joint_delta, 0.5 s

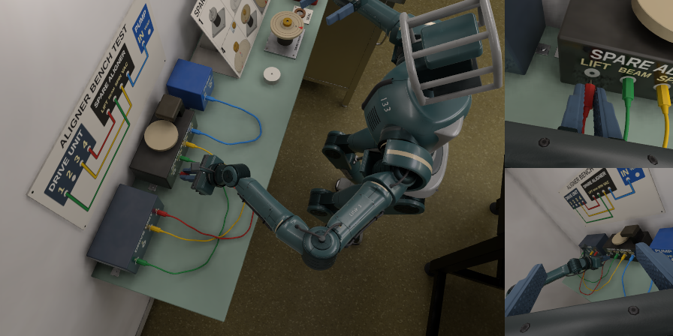R joints 80 31 -18 132 -108 83 59, 371 -64 399, 62 77 -13, 68 -62 -39, 110. L joints 111 63 -121 99 -126 37 57, 619 361 61, 79 0 -61, -1 -100 -1, 13. Torso joints 317. Base. Camera 312 725 1229, 10 -36 -93, -95 -30 2

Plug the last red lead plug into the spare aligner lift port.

L490477505466517489489487
